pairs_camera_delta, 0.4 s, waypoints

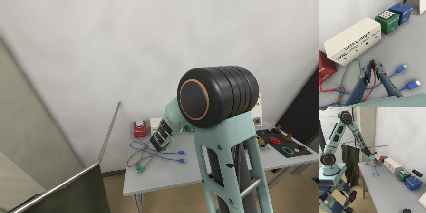R 60 230 733, 22 27 94, 95 16 -26, 13. Base. Camera 656, 0 -86 -52

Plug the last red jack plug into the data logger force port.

position x=-12 y=+0 z=+14 rotation rx=+0.0 ry=-19.0 rz=-10.9 grip=-13 | base forward=+0 left=+0 turn_left=+0.0
